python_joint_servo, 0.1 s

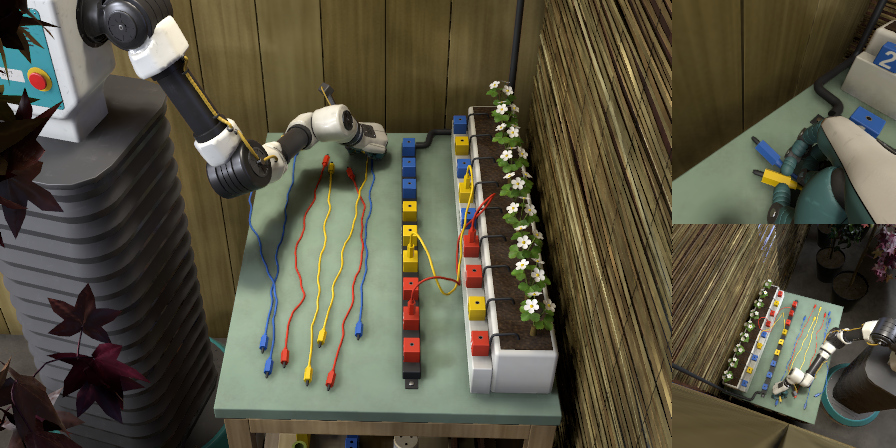R joints -7 29 84 8 -37 70, 435 -455 1, 34 27 -90, 62 -79 0, 2, tips 17 34 107, 19 58 108, 7 44 72, -10 40 63, -21 39 57. Torso joints 439. Base. Camera -1200 -975 1242, 71 26 -65, 31 -95 -4
arm.servo_j([-0.128, 0.511, 1.462, 0.135, -0.639, 1.230])
arm.gripper.move(0.002)
arm.move_thumb(0.017, 0.034, 0.107)
arm.move_index(0.019, 0.058, 0.108)
arm.move_middle(0.007, 0.044, 0.072)
arm.move_ring(-0.010, 0.040, 0.063)
arm.move_little(-0.021, 0.039, 0.057)
torso.move(0.439)
base.move(0.000, 0.000, 0.000)

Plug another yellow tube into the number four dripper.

arm.servo_j([-0.129, 0.514, 1.468, 0.139, -0.644, 1.231])
arm.gripper.move(0.000)
arm.move_thumb(0.020, 0.057, 0.091)
arm.move_index(0.024, 0.036, 0.092)
arm.move_middle(0.007, 0.044, 0.069)
arm.move_ring(-0.010, 0.040, 0.060)
arm.move_little(-0.020, 0.040, 0.055)
